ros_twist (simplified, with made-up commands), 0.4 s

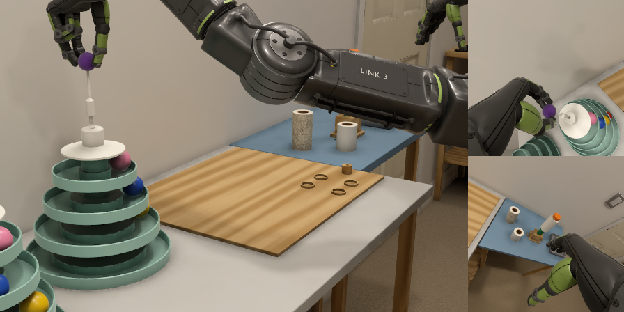R 477 -316 294, 0 0 -100, 100 0 0, 96, tips 15 -12 123, 21 106 124, 4 106 125, -13 107 122, -28 104 102. L 521 600 351, 0 -1 -100, -95 -30 0, 23, tips 15 -26 124, 24 -64 126, 6 -64 125, -10 -43 55, -22 -42 51. Base. Camera -483 1141 543, 73 -62 -30, -65 -76 1

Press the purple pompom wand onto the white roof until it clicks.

right_twist: {linear: {x: 0.000, y: 0.000, z: 0.000}, angular: {x: 0.00, y: 0.00, z: 0.00}}
right_gripper: {position: 0.096}
right_thumb: {thumb_x: 0.000, thumb_y: 0.000, thumb_z: 0.000}
right_index: {index_x: 0.000, index_y: 0.000, index_z: 0.000}
right_middle: {middle_x: 0.000, middle_y: 0.000, middle_z: 0.000}
right_ring: {ring_x: 0.000, ring_y: 0.000, ring_z: 0.000}
right_little: {little_x: 0.000, little_y: 0.000, little_z: 0.000}
left_twist: {linear: {x: -0.002, y: -0.002, z: -0.006}, angular: {x: 0.00, y: 0.00, z: 0.00}}
left_gripper: {position: 0.008}
left_thumb: {thumb_x: 0.000, thumb_y: 0.000, thumb_z: 0.000}
left_index: {index_x: 0.000, index_y: 0.000, index_z: 0.000}
left_middle: {middle_x: 0.000, middle_y: 0.000, middle_z: 0.000}
left_ring: {ring_x: 0.000, ring_y: 0.000, ring_z: 0.000}
left_little: {little_x: 0.000, little_y: 0.000, little_z: 0.000}
cmd_vel: {linear: {x: 0.000, y: 0.000}, angular: {z: 0.000}}
